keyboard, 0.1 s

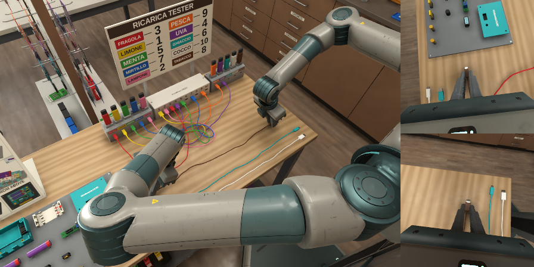R 312 854 702, 32 92 21, 55 0 -84, 15. L -162 854 385, -33 92 -22, -56 0 83, 11. Base. Camera 876, 1 80 60, 100 -1 0

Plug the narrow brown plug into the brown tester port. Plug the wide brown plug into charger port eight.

R> a6 r15 w2 q4 x15 L> d1 r12 w6 e3 x11
